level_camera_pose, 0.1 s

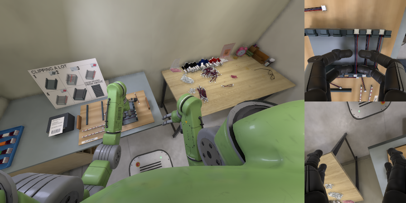R 148 602 229, 0 100 10, -100 0 3, 126, tips 18 -79 144, 18 78 144, -18 78 144, -18 -78 144. L -180 657 322, 0 100 0, 30 0 -95, 10, tips 18 13 131, 18 -13 131, -18 -13 131, -18 13 131. Base. Camera 714, 0 85 53, 100 0 0
R537650307500600510400500503126t500500500i500500500m500500500r500500500 L455664331500600500530500405010t500500500i500500500m500500500r500500500 B500500500

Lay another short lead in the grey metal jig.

L454663331500600500521500402011i500499500r500501500
